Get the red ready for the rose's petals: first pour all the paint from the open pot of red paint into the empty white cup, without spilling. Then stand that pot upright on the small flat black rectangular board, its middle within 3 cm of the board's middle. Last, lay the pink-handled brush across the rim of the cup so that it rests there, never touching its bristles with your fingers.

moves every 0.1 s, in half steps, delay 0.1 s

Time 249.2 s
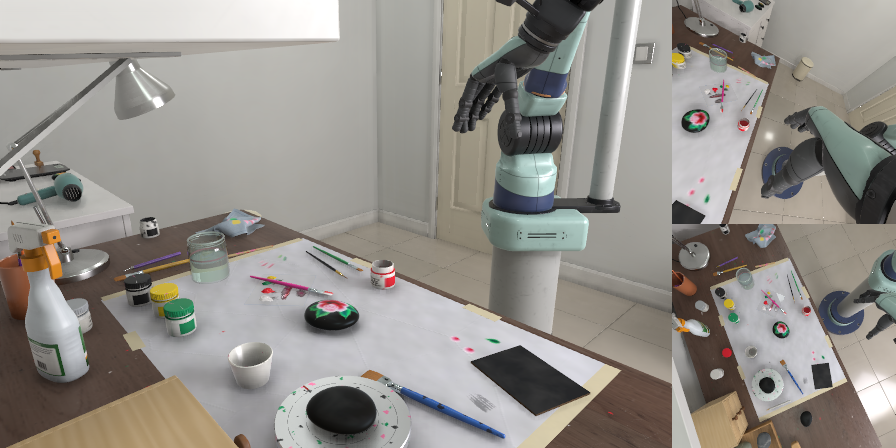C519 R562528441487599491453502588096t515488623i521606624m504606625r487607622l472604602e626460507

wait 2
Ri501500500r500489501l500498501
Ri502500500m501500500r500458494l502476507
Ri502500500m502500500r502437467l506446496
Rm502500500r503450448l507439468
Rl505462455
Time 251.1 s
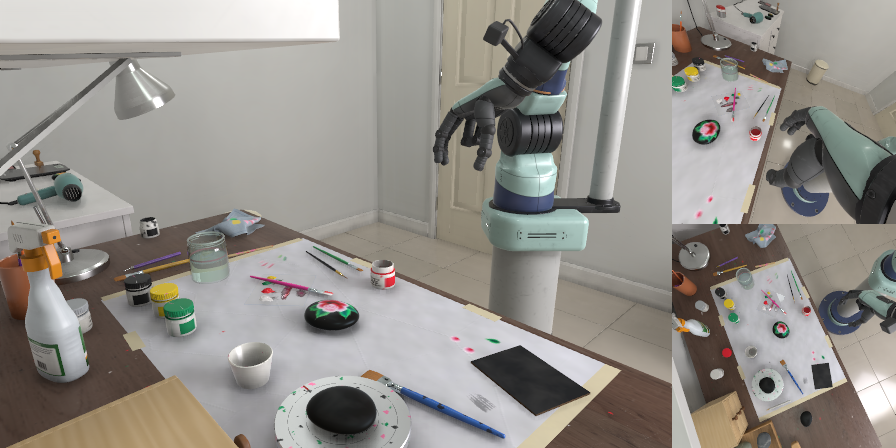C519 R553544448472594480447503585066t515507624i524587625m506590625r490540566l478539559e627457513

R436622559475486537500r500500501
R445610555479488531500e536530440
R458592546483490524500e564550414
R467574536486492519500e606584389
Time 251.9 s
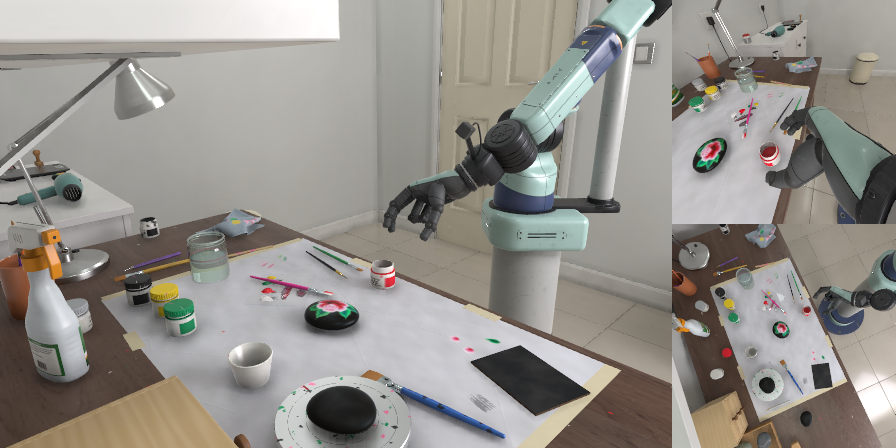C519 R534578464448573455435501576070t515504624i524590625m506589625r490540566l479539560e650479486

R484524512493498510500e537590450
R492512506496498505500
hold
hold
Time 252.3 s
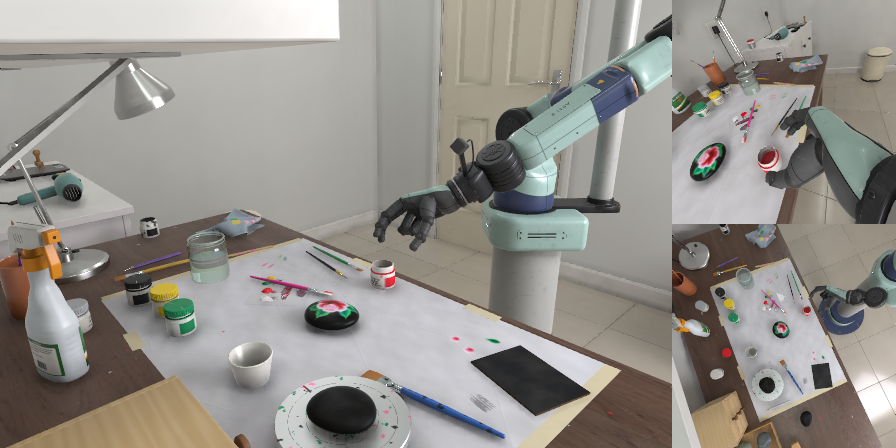C519 R531583467445567450434500575070t515504624i524590625m506589625r490540566l479539560e659498474

hold
R497508497t500502500i500498500m500499500
R493518494t500507500i499496500m500497499r500500498l500500499
R487534488t500503500i500498500m500499500r500500499l500499500
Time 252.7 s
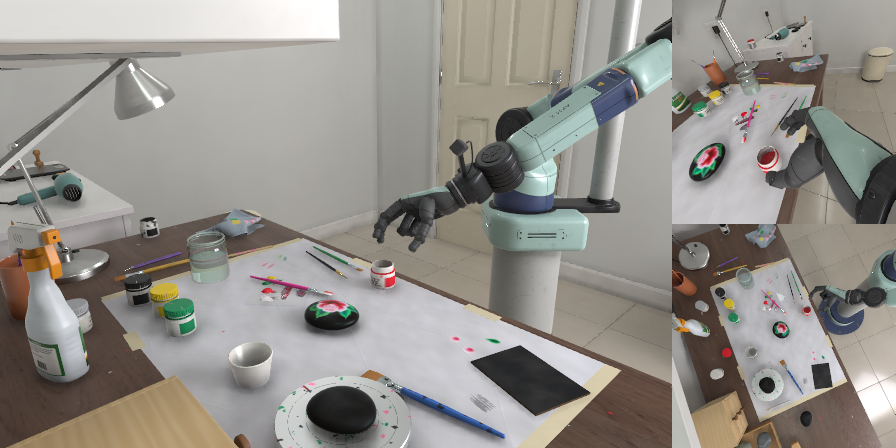C519 R530584467445567450433500575068t515505624i524588625m506588625r490540566l479539560e659499474

R482544482t500499500
R477550479r500500501l500500501
R478548481t500502500i500496500m500496500
R480540484t500505500i500497500m500498500r499500500l500500499
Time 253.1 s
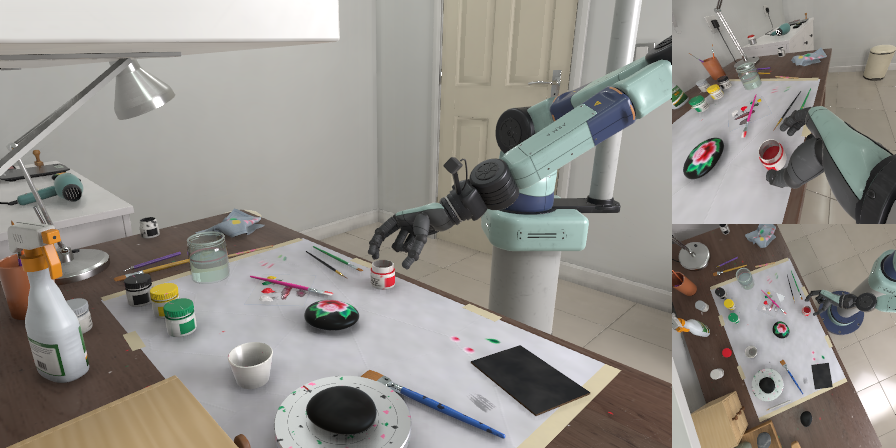C519 R527591464445567450433500575066t515506624i524587625m506588625r490540566l479539560e657507468

R483532485t500504500i500495500m500496500l500500499
R487522488t500504500i500496500m500495500
R492514491t500503500i500497500m500497500
Rm500497500r501500500l500500501
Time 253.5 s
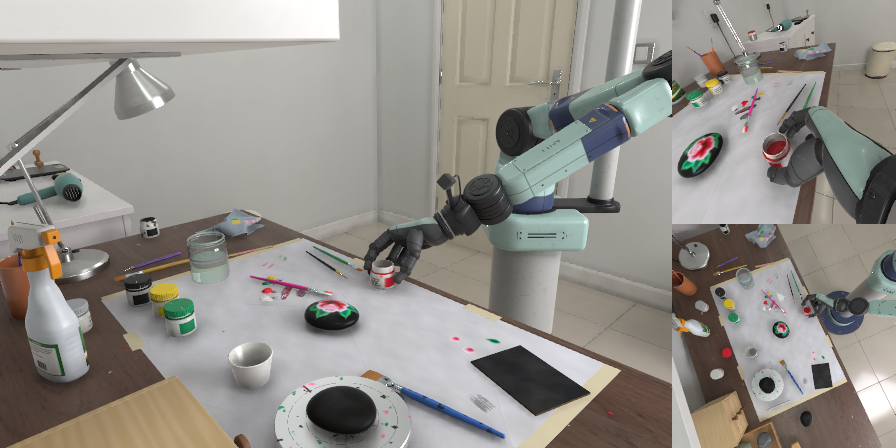C519 R524597461445567450433500575055t515512625i524581625m506582625r489540566l479539559e653514464

Rt500504500i500497500m500498500l501500500
Rt500499500i500499500m501500500
Rt500504500i500497500m500498500
Rt500504500i500495500m500495500
hold
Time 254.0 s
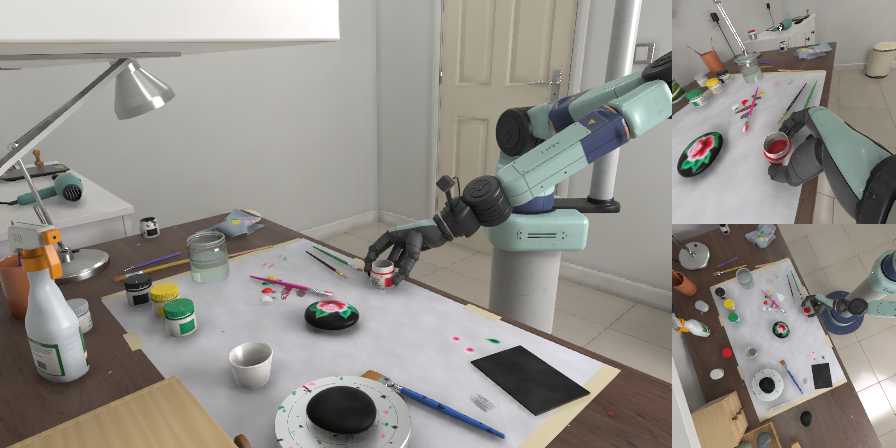C519 R524598461445567450433500575050t515514625i524579625m506580625r491540566l479539559e653514464

Rt500504500i500495500m500495500
Rt500504500i500498500m500495500
Rt500499500i500501500m500495500
Rt500503500i500498500m500499500
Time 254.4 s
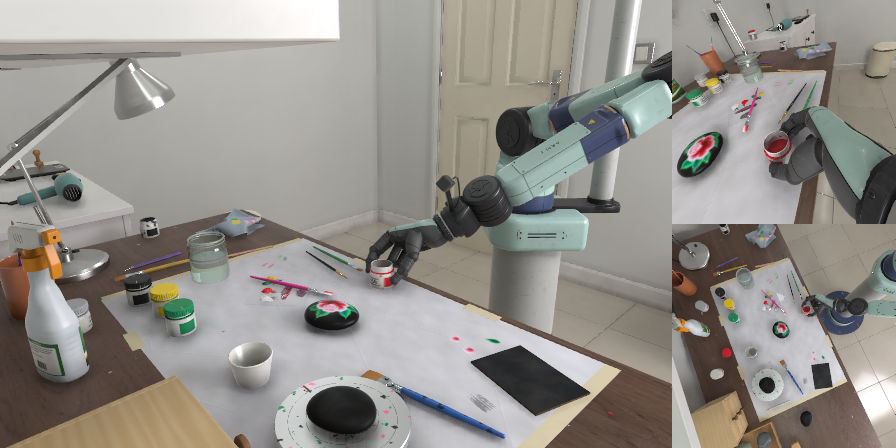C519 R524598461445567450433500575042t515518625i524574625m506574626r491540566l479539559e653514464

Rt500508499i499496500m500498499r500500499l500500499
Rt501514497i499493499m500496498r500500497l500500497
Rt501512498i499495499
Rt501512498i500493499m500494499r500500497l501500497
Rm500494499r500500497
Rl501501498
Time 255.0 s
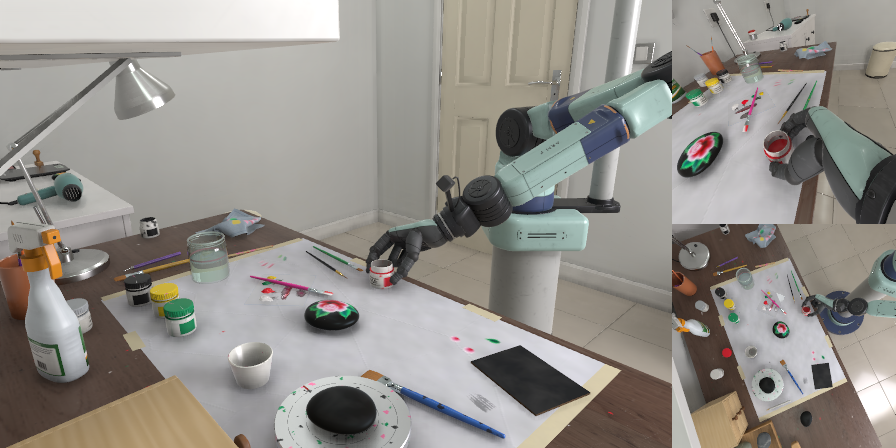C519 R524598461445567450433500575039t515519624i524574626m506574625r491540562l479539556e653514464

Ri499493499r499500497l500500498
hold
Rr500501497l500500498
R500498500
R500492500
R500482500r499501499l500501499
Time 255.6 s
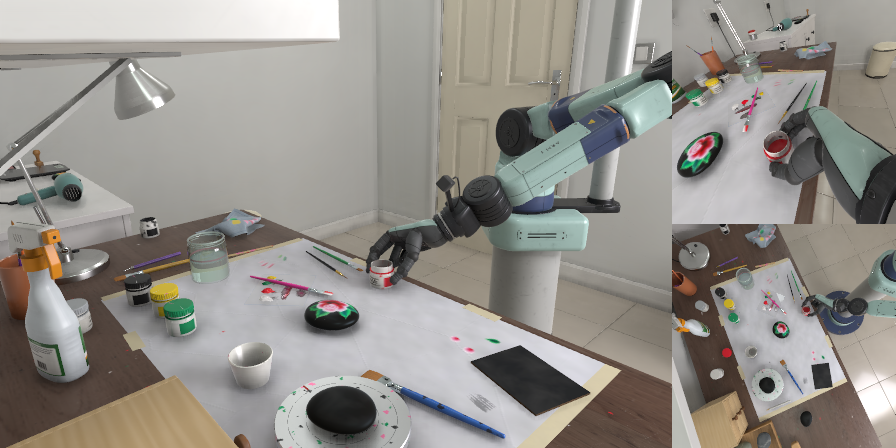C519 R524598461445567450433500575039t515519624i524573626m506573625r491541558l479540552e653514464

R497472497
R491460489500496500500
R481450480500494500500r500501499l500501499
R468446466500490500500
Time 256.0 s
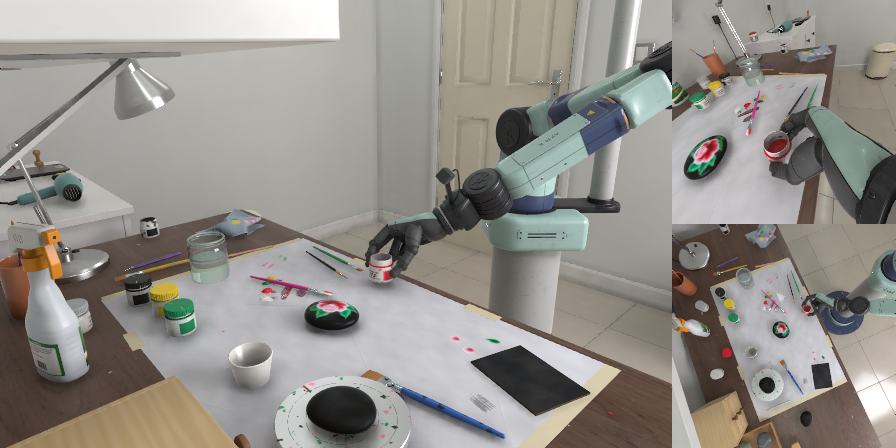C519 R523593460445567450433500574039t515519624i524573626m506573625r490541557l479541552e652509465

R453450451500486500500
R441460437500482500500
R430472426499480502500
R422484417499480502500
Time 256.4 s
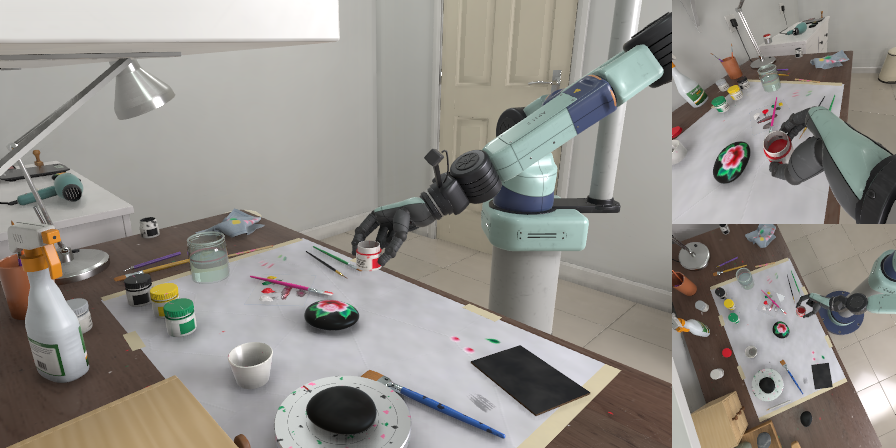C519 R516584452449567446427500569039t515519624i524573626m506573625r490542556l478541551e644500467

R416492414500478500500t501514498m500494498r500501500
R415496411500478500500i499492498m500493498
R415498411502476501500
R417500412507478504500
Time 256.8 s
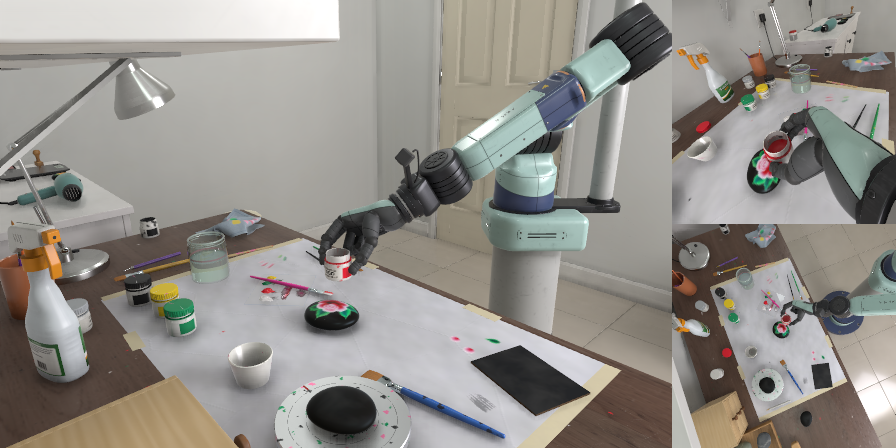C519 R501582437457567440419500558039t515519625i524573626m506573625r490543556l478541551e627499465

R418500414513478506500
R423502414521478508500e403516504
R424502416526480510500e403520506
R428504417530480511500e407528507
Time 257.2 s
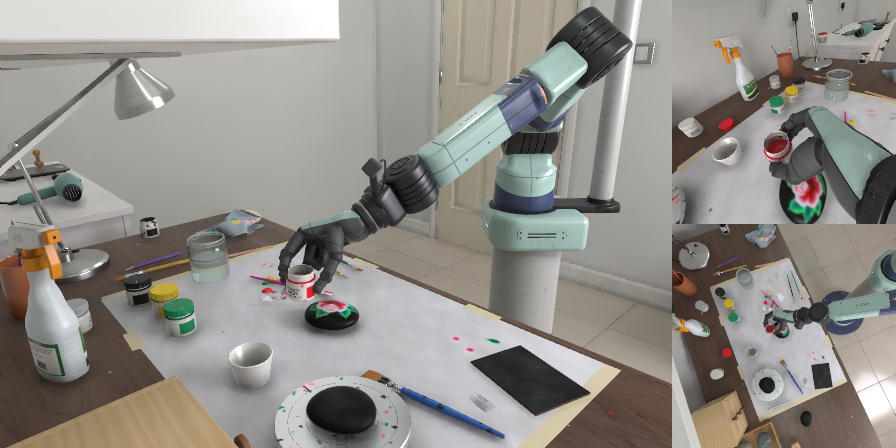C519 R486582421463571439412493546039t515518625i524573625m506573625r490543556l478541551e608500466

R431504420532480513500
R437502428530482513500
R449502440526486511500
R461500454519490507500
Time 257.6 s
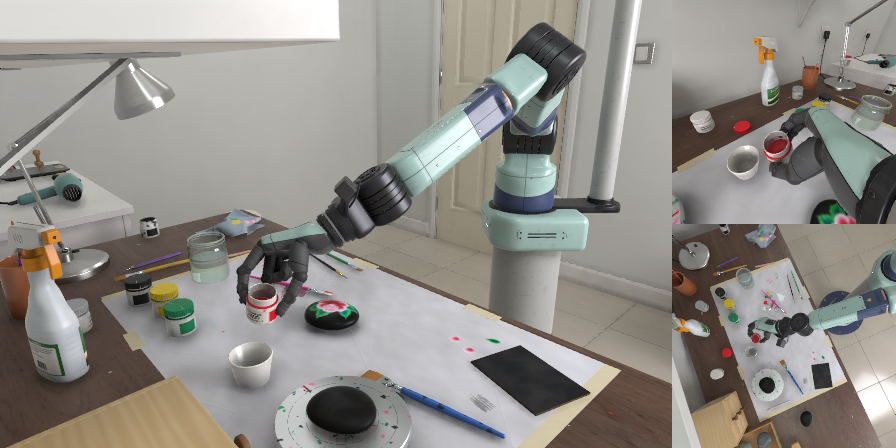C519 R473583407465579450408479532039t515518625i524573625m506573625r490543556l478541551e592506467

R474502468513492506500
R482500482508494502500
hold
hold
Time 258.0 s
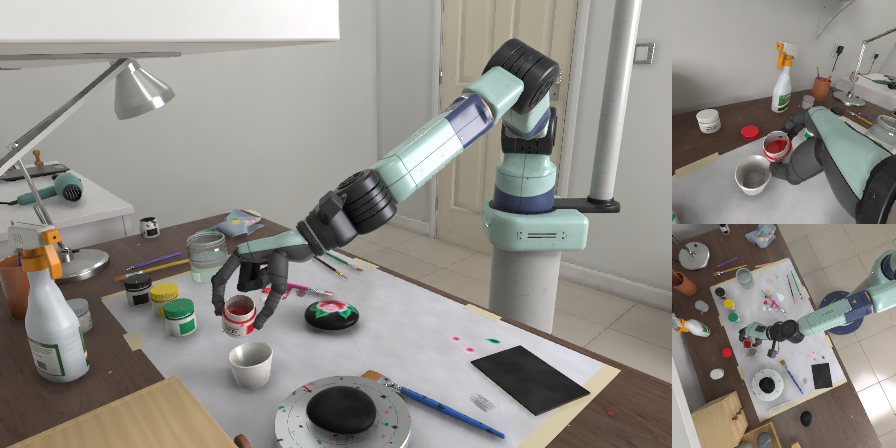C519 R467583400464582456407473524039t515518625i524573625m506573625r490543556l478541551e583511469

hold
hold
hold
hold
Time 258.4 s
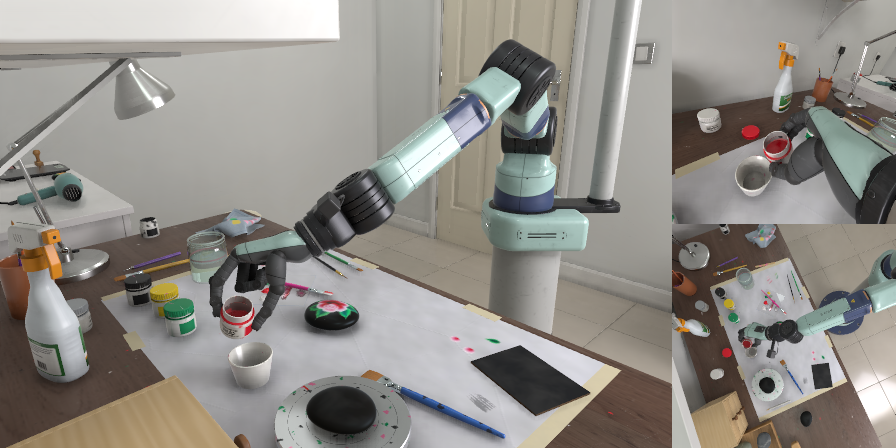C519 R467583400465583456407473524039t515518625i524573625m506573625r490543556l478541551e583511469

hold
hold
hold
hold
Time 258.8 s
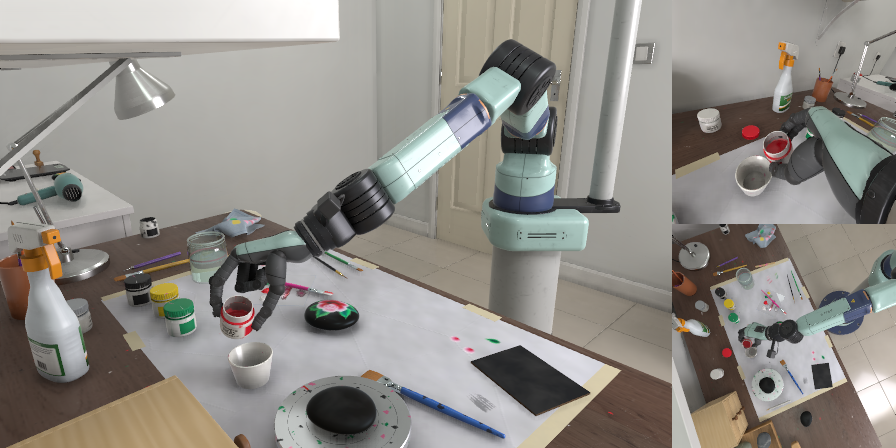C519 R467583400465583456407473524039t515518625i524573625m506573625r490543556l478541551e583511469

hold
hold
hold
hold
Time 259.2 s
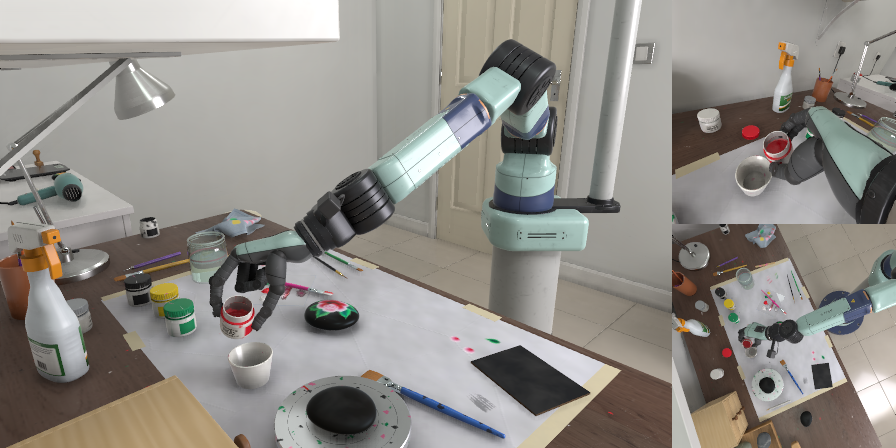C519 R467583400465583456407473524039t515518625i524573625m506573625r490543556l478541551e583511469

hold
hold
R501500498503498503500
R502498499507496504500
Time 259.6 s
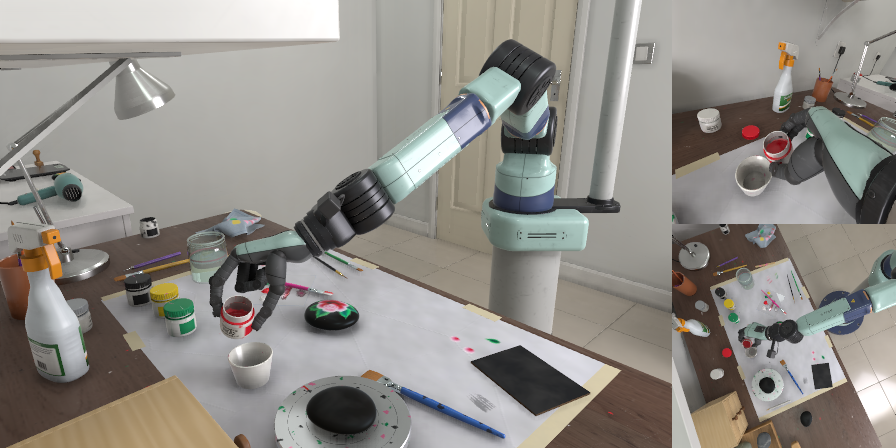C519 R467583400465583456407473524039t515518625i524573625m506573625r490543556l478541551e583511469

R503498497515492506500
R501496496521490508500
R500496494528486510500
R500498494534482514500
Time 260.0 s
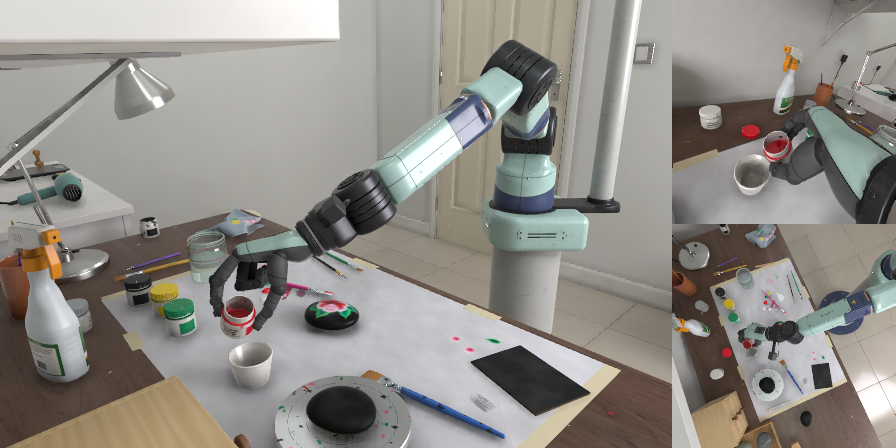C519 R467583400463585461407468518039t515518625i524573625m506573625r490543556l478541551e583511469

R498500493537480515500
R498502493537480515500
R498504493535482514500
R499506496534482514500
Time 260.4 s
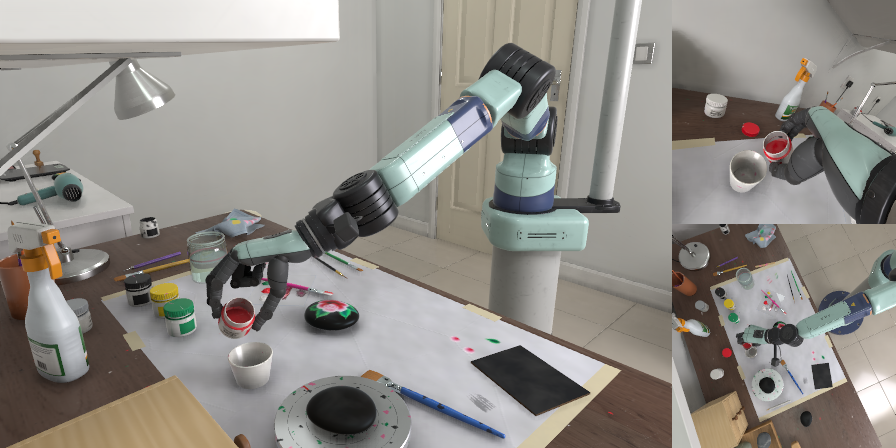C519 R467582399460588476409458499039t515518625i524573625m506573625r490543556l478541551e582512469

R500506494532482513500
R498504493530484513500
R500504494528484512500
R500504494526486511500
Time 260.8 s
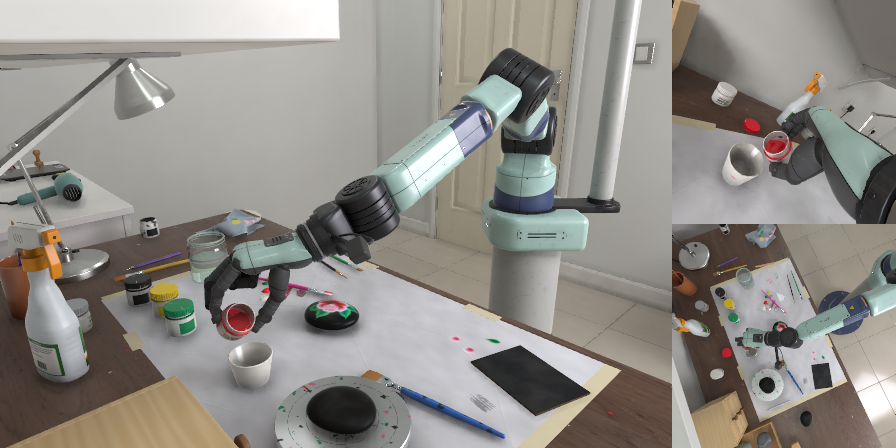C519 R466584399454588490414453479039t515518625i524573625m506573625r490543556l478541551e582515468

R500502494526486510500
R500502494524486509500
R500500494524486509500
R502502492524486511500
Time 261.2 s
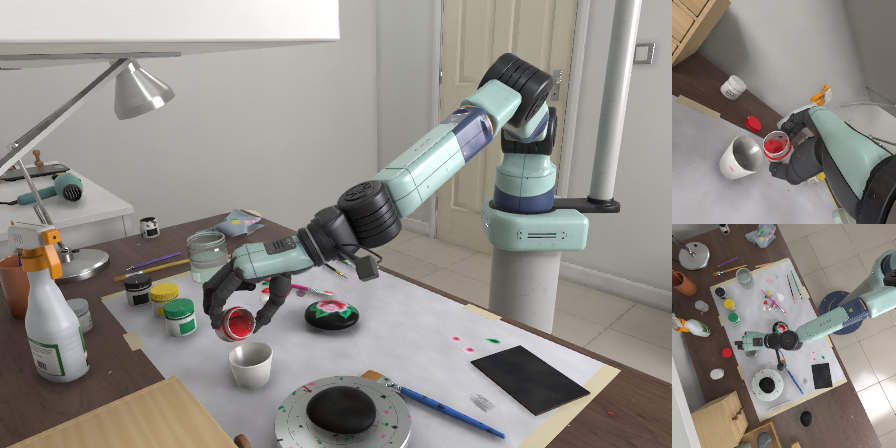C519 R466584398449586501420453464039t515518625i524573625m506573625r490543556l478541551e581516468

R502502492524486511500
R502502492526486511500
R500500494526486510500
R502502492526486510500
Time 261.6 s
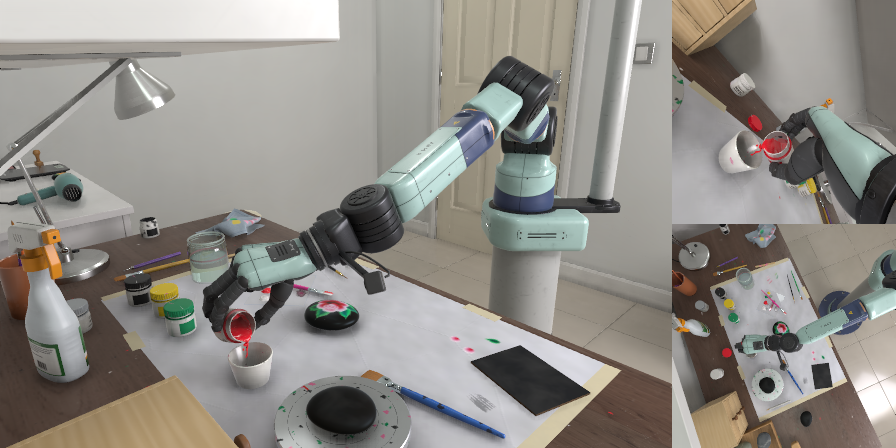C519 R466584397443582509427454449039t515518625i524573625m506573625r490543556l478541551e582518467

R502502494524486509500
R502502492524486511500
R502500492526486511500
R503500490526486511500
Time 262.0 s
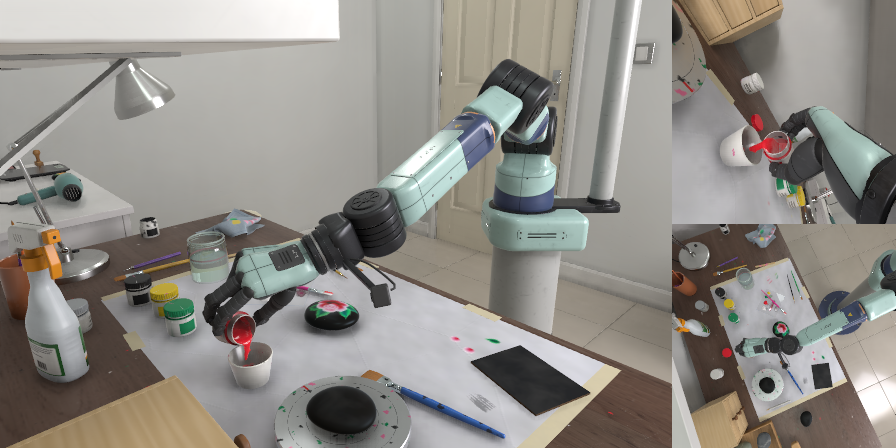C519 R466584396437576517434460436039t515518625i524573625m506573625r490543556l478541551e581519467

R505500491528486510500
R505502491528486510500
R505502491530484513500
R505502489532482513500
